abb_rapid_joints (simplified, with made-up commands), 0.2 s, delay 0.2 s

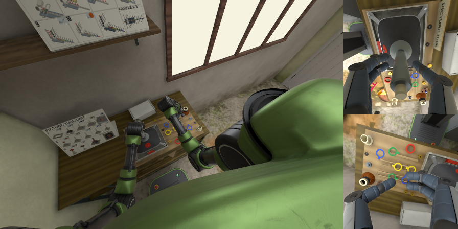R joints -8 3 109 -43 -104 -120, 460 -249 1055, -14 -6 -99, -35 94 0, 19, tips 0 -19 129, 12 17 130, -12 17 130. L joints -29 0 107 -13 -68 -160, 479 25 1020, 0 0 -100, 98 -17 0, 50, tips 0 34 145, 12 -33 147, -12 -33 147. Torso joints 817. Base. Camera 95 -30 1808, 47 -23 -85, -43 -90 0
T_ROB_R: MoveAbsJ [-7.6,2.7,108.8,-42.6,-104.3,-119.8], v10, fine, tool0;
T_ROB_R: g_MoveTo 18.6;
T_ROB_R: Set_thumb [0.0,-18.5,129.2];
T_ROB_R: Set_index [11.5,17.2,130.4];
T_ROB_R: Set_middle [-11.5,17.2,130.4];
T_ROB_L: MoveAbsJ [-29.3,-0.3,106.7,-13.4,-68.5,-160.0], v10, fine, tool0;
T_ROB_L: g_MoveTo 50.1;
T_ROB_L: Set_thumb [0.0,34.2,145.2];
T_ROB_L: Set_index [11.5,-33.0,146.8];
T_ROB_L: Set_middle [-11.5,-33.1,147.0];
Set_torso [816.8];
Set_base [0.0,0.0,0.0];

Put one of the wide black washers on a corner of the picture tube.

T_ROB_R: MoveAbsJ [-7.2,2.4,108.7,-42.4,-103.4,-119.9], v10, fine, tool0;
T_ROB_R: g_MoveTo 19.2;
T_ROB_R: Set_thumb [0.0,-18.9,129.5];
T_ROB_R: Set_index [11.5,17.5,131.1];
T_ROB_R: Set_middle [-11.5,17.5,131.1];
T_ROB_L: MoveAbsJ [-28.7,-0.3,107.0,-13.0,-68.6,-160.7], v20, fine, tool0;
T_ROB_L: g_MoveTo 50.5;
T_ROB_L: Set_thumb [0.0,34.5,145.2];
T_ROB_L: Set_index [11.5,-33.6,146.7];
T_ROB_L: Set_middle [-11.5,-33.2,146.9];
Set_base [0.0,0.2,0.0];
